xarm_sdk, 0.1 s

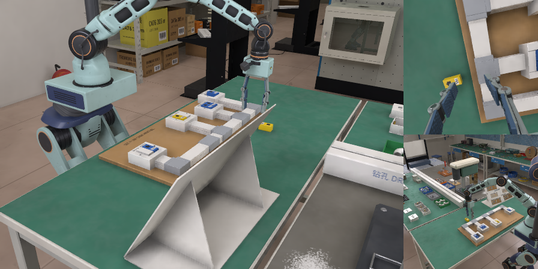R 568 286 92, -2 -1 -100, -100 -6 2, 64. Base. Camera 1078 -928 613, -46 76 -45, 85 53 2
arm.set_servo_cartesian([568.2, 285.8, 91.7, 179.0, -0.3, -86.4])
arm.set_gripper_position(393)
base.move(0.0, 0.0, 0.0)

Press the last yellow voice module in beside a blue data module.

arm.set_servo_cartesian([609.9, 294.1, 87.7, 179.7, -0.3, -85.7])
base.move(-0.1, -0.1, 0.0)
